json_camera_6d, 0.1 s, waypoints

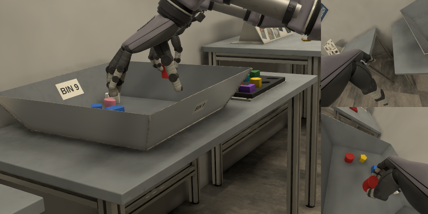R 21 -130 1486, 6 97 25, -95 13 -28, 33, tips 15 20 124, 22 69 126, 5 69 125, -12 42 57, -27 39 53. L -26 -38 888, 6 96 26, 99 -3 -10, 96, tips 15 12 123, 26 -105 124, 5 -106 125, -16 -106 122, -40 -102 103. Base. Camera 1149, -6 -96 -26
{"right": {"position": [0.021, -0.130, 1.486], "rotation": [0.301, 0.224, -0.927, -0.952, 0.129, -0.277], "gripper": 0.033, "thumb": [0.015, 0.020, 0.124], "index": [0.022, 0.069, 0.126], "middle": [0.005, 0.069, 0.125], "ring": [-0.012, 0.042, 0.057], "little": [-0.027, 0.039, 0.053]}, "left": {"position": [-0.026, -0.038, 0.888], "rotation": [0.090, -0.266, 0.960, 0.994, -0.032, -0.102], "gripper": 0.096, "thumb": [0.015, 0.012, 0.123], "index": [0.026, -0.105, 0.124], "middle": [0.005, -0.106, 0.125], "ring": [-0.016, -0.106, 0.122], "little": [-0.040, -0.102, 0.103]}, "base": [0.000, 0.000, 0.000]}

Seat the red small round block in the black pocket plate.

{"right": {"position": [0.049, -0.144, 1.507], "rotation": [0.157, 0.236, -0.959, -0.986, 0.097, -0.138], "gripper": 0.019, "thumb": [0.017, 0.037, 0.121], "index": [0.021, 0.060, 0.124], "middle": [0.005, 0.061, 0.123], "ring": [-0.012, 0.042, 0.056], "little": [-0.027, 0.039, 0.051]}, "left": {"position": [-0.027, -0.038, 0.888], "rotation": [0.090, -0.264, 0.960, 0.994, -0.031, -0.102], "gripper": 0.096, "thumb": [0.015, 0.012, 0.123], "index": [0.026, -0.105, 0.124], "middle": [0.005, -0.106, 0.125], "ring": [-0.016, -0.106, 0.122], "little": [-0.040, -0.102, 0.103]}, "base": [0.000, 0.000, 0.000]}
